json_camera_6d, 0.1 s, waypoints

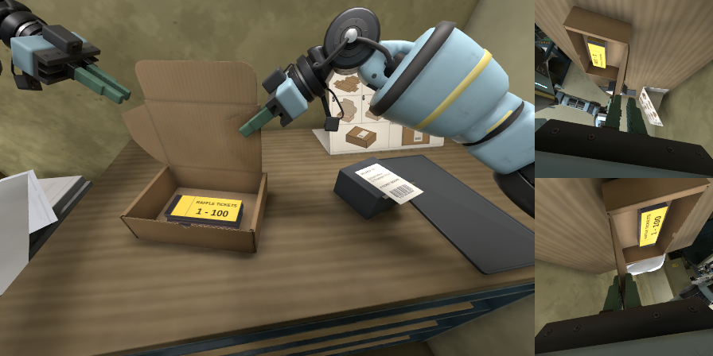R -39 -97 375, -76 45 48, -11 63 -77, 7. L -289 -164 374, 77 52 37, 9 -66 75, 12. Base. Head -1 40. Camera 352, 0 -77 -64
{"right": {"position": [-0.039, -0.097, 0.375], "rotation": [0.643, 0.636, 0.428, -0.112, 0.630, -0.769], "gripper": 0.007}, "left": {"position": [-0.289, -0.164, 0.374], "rotation": [-0.632, 0.546, 0.550, 0.086, -0.656, 0.750], "gripper": 0.012}, "base": [0.000, 0.000, 0.000], "head": [-0.017, 0.695]}

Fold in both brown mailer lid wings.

{"right": {"position": [-0.038, -0.098, 0.375], "rotation": [0.639, 0.640, 0.427, -0.113, 0.627, -0.771], "gripper": 0.000}, "left": {"position": [-0.285, -0.140, 0.415], "rotation": [-0.635, 0.543, 0.550, 0.107, -0.643, 0.758], "gripper": 0.012}, "base": [0.000, 0.000, 0.000], "head": [-0.018, 0.693]}
